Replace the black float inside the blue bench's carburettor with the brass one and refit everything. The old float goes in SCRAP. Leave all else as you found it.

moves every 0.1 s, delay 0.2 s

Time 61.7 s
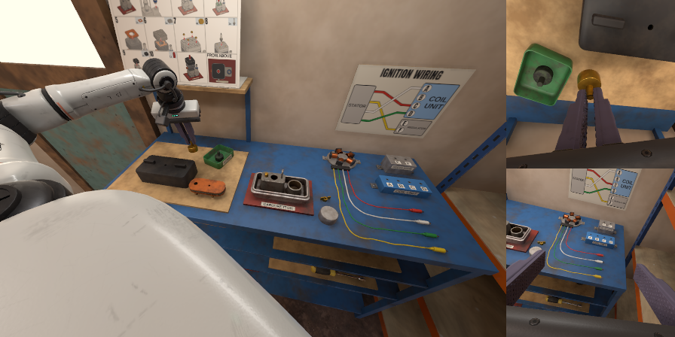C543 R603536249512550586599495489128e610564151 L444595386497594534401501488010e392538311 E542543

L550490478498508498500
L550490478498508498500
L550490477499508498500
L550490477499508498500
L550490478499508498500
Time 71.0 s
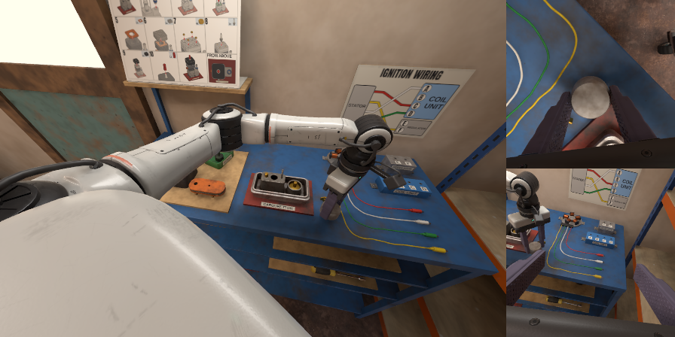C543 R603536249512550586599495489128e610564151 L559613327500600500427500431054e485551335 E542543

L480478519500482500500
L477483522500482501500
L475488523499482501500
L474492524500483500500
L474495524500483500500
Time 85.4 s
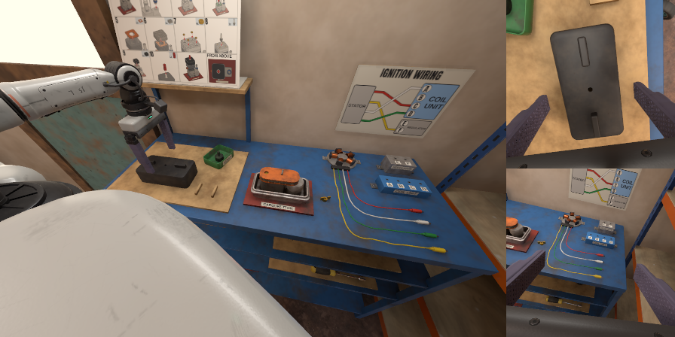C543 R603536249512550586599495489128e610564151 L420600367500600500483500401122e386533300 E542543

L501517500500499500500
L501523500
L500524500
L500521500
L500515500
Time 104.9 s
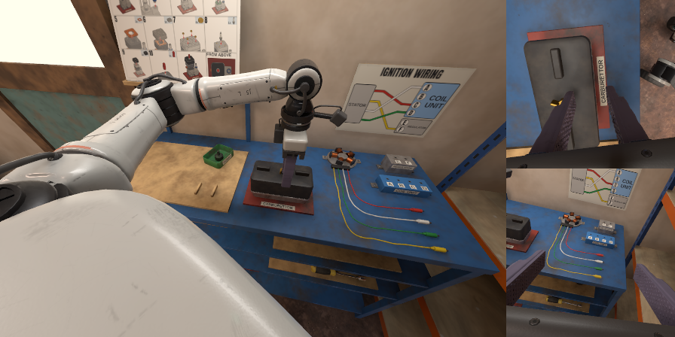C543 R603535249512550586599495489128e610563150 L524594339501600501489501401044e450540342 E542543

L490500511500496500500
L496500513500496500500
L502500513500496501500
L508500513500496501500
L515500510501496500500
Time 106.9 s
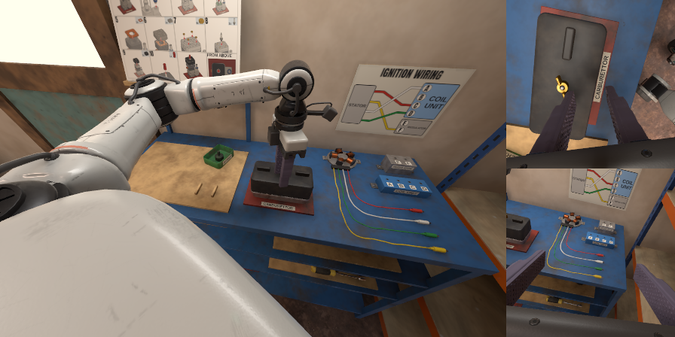C543 R603536249512550586599495489128e610564151 L521594340500600500517500401044e447540342 E542543

L507501514500496501500
L514501512501496500500
L518500509501496500500
L519500506
L509501506500499499500
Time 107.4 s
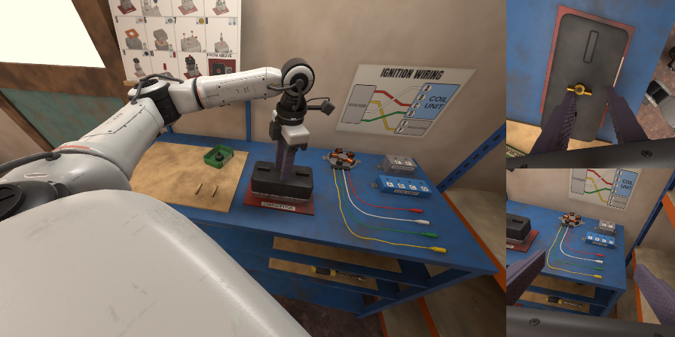C543 R603536249512550586599495489128e610564151 L523595346499600500525500403044e449540342 E542543

L496503507
L492504506
L493505504
hold
hold
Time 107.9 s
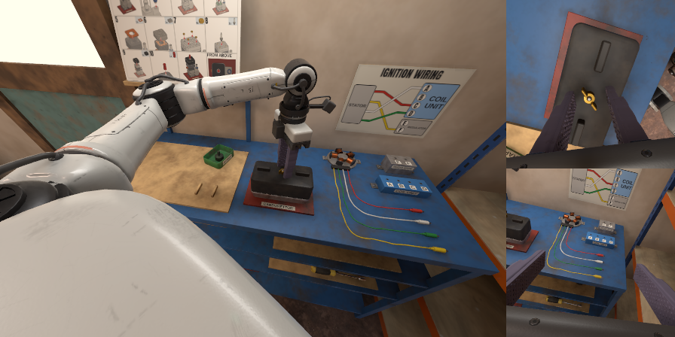C543 R603536249512550586599495489128e610564151 L525596349500600500526500404044e451540342 E542543

hold
L500500500500500501460
L500500500500500500460
L500500500500500500460
hold
L500500500500500500464
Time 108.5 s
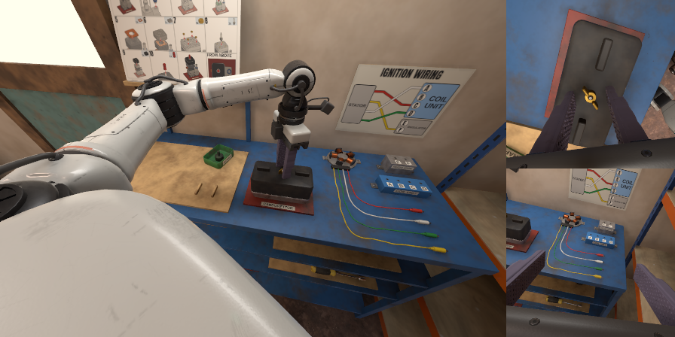C543 R603536249512550586599495489128e610564151 L524596350500600500526500404044e450540342 E542543

hold
hold
hold
L500500500500510500500
L500500500500527500500
L500500500500539500500
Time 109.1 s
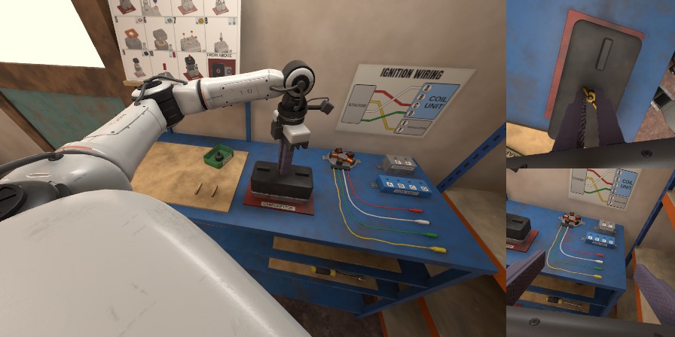C543 R603536249512550586599495489128e610564151 L524596350500600500526500404014e450541342 E542543

L500500500500543500500
L500500500500541500500
L500500500500538500500e498496500
L500500500500528500500
L500500500500514500500
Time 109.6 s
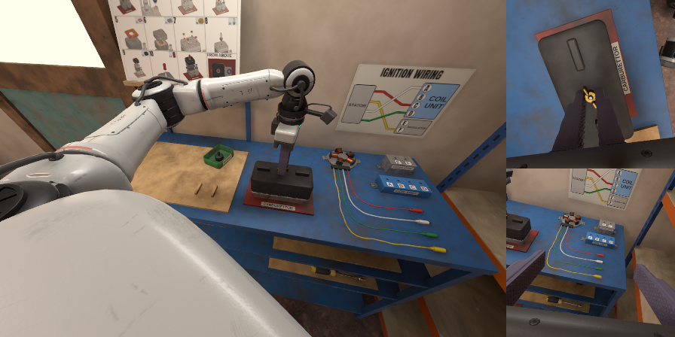C543 R603536249512550586599495489128e610564151 L524596350500600500461500408014e450541342 E542543

hold
hold
L500500500500501500532
hold
hold
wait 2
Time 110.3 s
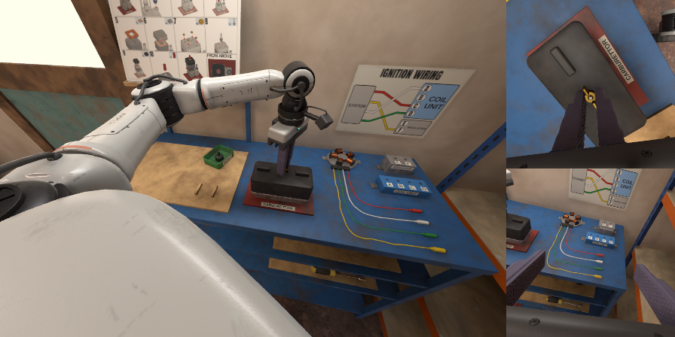C543 R603536249512550586599495489128e610564151 L524597350500600500440500420014e450540342 E542543

L500500500500501500500
L500498500
L500489500
L499478499502500498500
L495469494506500495500
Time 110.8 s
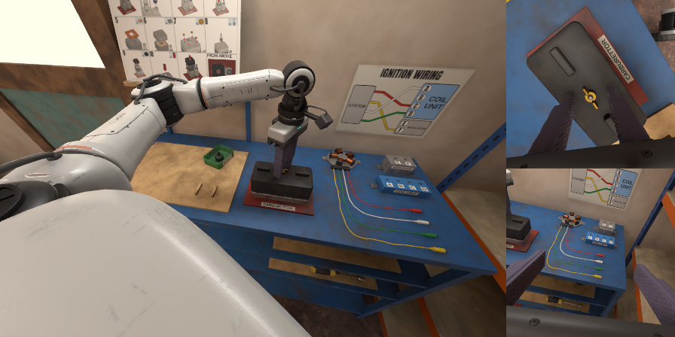C543 R603536249512550586599495489128e610564151 L524596350500600500439500421046e450540342 E542543

L489464487509500492540
L485461482511500490540
L482462479512500490540
L484468481510500492540
L488476486507500494540
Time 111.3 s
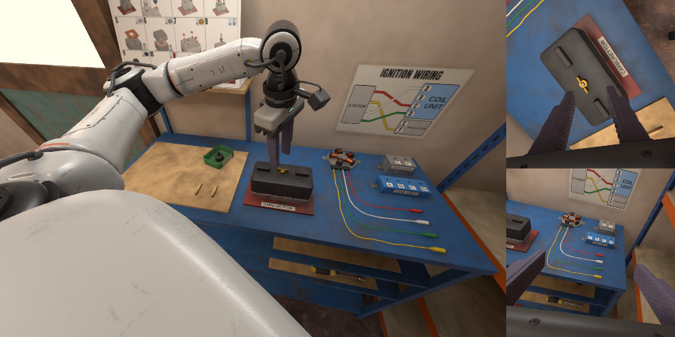C543 R603536249512550586599495489128e610564151 L519577343513598516440520422050e441534341 E542543

L494488492503500497540
L498497497501500500527
hold
hold
hold
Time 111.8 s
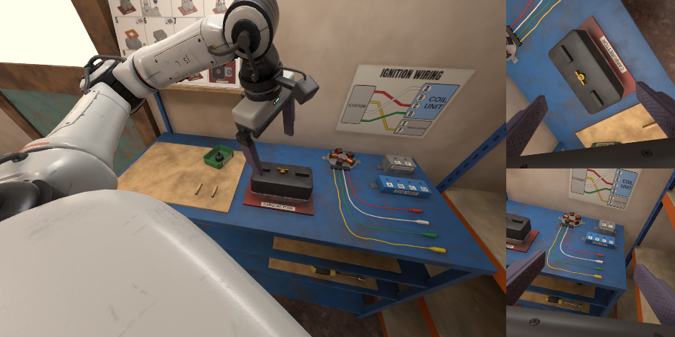C543 R603536249512550586599495489128e610564151 L515569338520595525442532425128e433531339 E542543

hold
hold
hold
hold
hold
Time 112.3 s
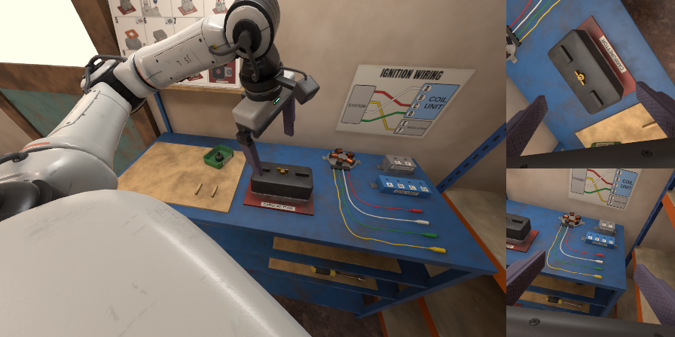C543 R603536249512550586599495489128e610564151 L515569338520595525442532425128e433531339 E542543

hold
hold
hold
hold
hold
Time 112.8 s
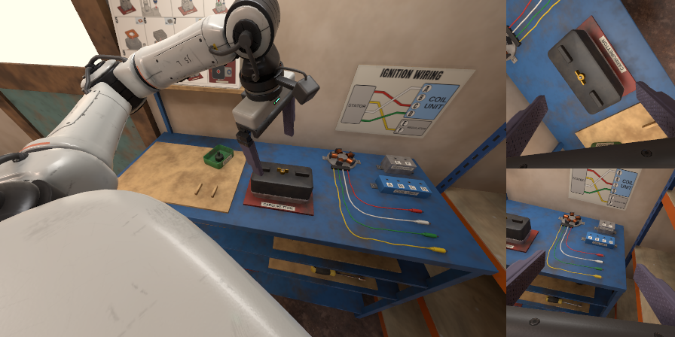C543 R603536249512550586599495489128e610564151 L515569338520595525442532425128e433531339 E542543

done
